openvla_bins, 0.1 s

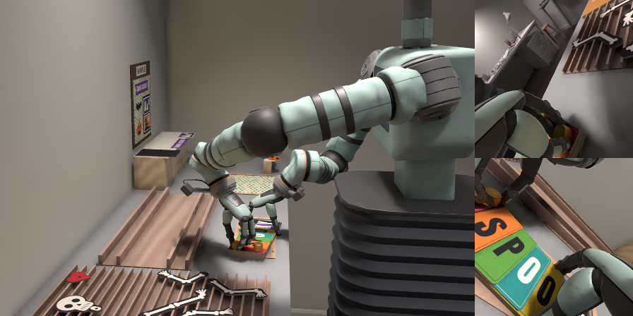R 58 182 1306, -4 97 25, -97 -10 23, 81, tips 13 -7 104, 18 86 105, 3 86 106. L 0 193 1175, -2 97 25, -81 -16 56, 10, tips 12 -26 104, 21 -50 105, 3 -47 104. Base. Camera 505, 2 -97 -25

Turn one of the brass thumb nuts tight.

128 128 128 128 128 128 209 128 128 128 128 128 128 128 128 128 128 128 128 128 132 128 0 128 128 128 128 128 128 128 126 130 128 128 128
